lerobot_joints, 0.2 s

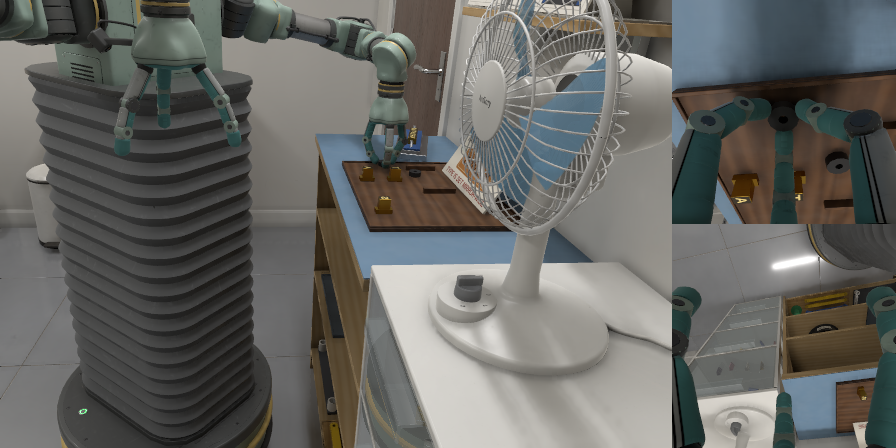R joints 99 54 -80 126 -120 126 120, 384 -240 199, 0 0 -100, 0 100 0, 142, tips 0 -82 147, 71 41 147, -71 41 147. L joints 60 69 -67 119 -137 109 77, 395 364 26, 1 0 -100, 41 91 0, 25, tips 0 20 147, 18 -11 147, -17 -10 147. Torso joints 360. Base. Camera 950 -710 391, -49 77 -41, 83 55 5
{"right_j1.pos": 99.0, "right_j2.pos": 53.6, "right_j3.pos": -79.9, "right_j4.pos": 125.7, "right_j5.pos": -119.7, "right_j6.pos": 125.7, "right_j7.pos": 119.6, "right_grip.pos": 100, "right_thumb_x.pos": 0.0, "right_thumb_y.pos": -81.8, "right_thumb_z.pos": 146.7, "right_index_x.pos": 70.7, "right_index_y.pos": 40.8, "right_index_z.pos": 146.7, "right_middle_x.pos": -70.7, "right_middle_y.pos": 40.8, "right_middle_z.pos": 146.7, "left_j1.pos": 59.9, "left_j2.pos": 69.4, "left_j3.pos": -66.7, "left_j4.pos": 118.8, "left_j5.pos": -136.9, "left_j6.pos": 109.5, "left_j7.pos": 77.5, "left_grip.pos": 17, "left_thumb_x.pos": 0.0, "left_thumb_y.pos": 20.2, "left_thumb_z.pos": 147.0, "left_index_x.pos": 18.4, "left_index_y.pos": -11.0, "left_index_z.pos": 146.9, "left_middle_x.pos": -17.0, "left_middle_y.pos": -9.7, "left_middle_z.pos": 147.2, "t1.pos": 360.4, "forward.pos": 0.0, "left.pos": 0.0, "turn_left.pos": 0.0}

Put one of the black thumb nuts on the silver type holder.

{"right_j1.pos": 99.0, "right_j2.pos": 53.6, "right_j3.pos": -79.9, "right_j4.pos": 125.7, "right_j5.pos": -119.7, "right_j6.pos": 125.7, "right_j7.pos": 119.6, "right_grip.pos": 100, "right_thumb_x.pos": 0.0, "right_thumb_y.pos": -81.8, "right_thumb_z.pos": 146.7, "right_index_x.pos": 70.7, "right_index_y.pos": 40.8, "right_index_z.pos": 146.8, "right_middle_x.pos": -70.7, "right_middle_y.pos": 40.8, "right_middle_z.pos": 146.8, "left_j1.pos": 59.9, "left_j2.pos": 69.4, "left_j3.pos": -66.7, "left_j4.pos": 118.8, "left_j5.pos": -137.0, "left_j6.pos": 109.4, "left_j7.pos": 77.5, "left_grip.pos": 6, "left_thumb_x.pos": 0.0, "left_thumb_y.pos": 9.2, "left_thumb_z.pos": 142.0, "left_index_x.pos": 4.4, "left_index_y.pos": -3.0, "left_index_z.pos": 139.9, "left_middle_x.pos": -3.0, "left_middle_y.pos": -1.7, "left_middle_z.pos": 139.2, "t1.pos": 360.4, "forward.pos": 0.0, "left.pos": -0.1, "turn_left.pos": 0.0}
